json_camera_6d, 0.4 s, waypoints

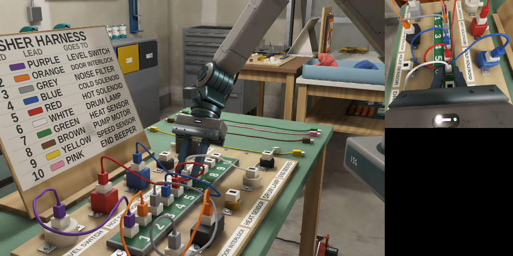R -10 91 895, -29 91 -31, -90 -14 42, 26. Base. Camera 417, 0 -95 -30
{"arm": {"position": [-0.010, 0.091, 0.895], "rotation": [-0.341, -0.396, -0.853, -0.896, -0.138, 0.422], "gripper": 0.026}, "base": [0.000, 0.000, 0.000]}

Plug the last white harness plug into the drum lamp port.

{"arm": {"position": [-0.007, 0.077, 0.897], "rotation": [-0.341, -0.396, -0.853, -0.896, -0.138, 0.422], "gripper": 0.026}, "base": [0.000, 0.000, 0.000]}
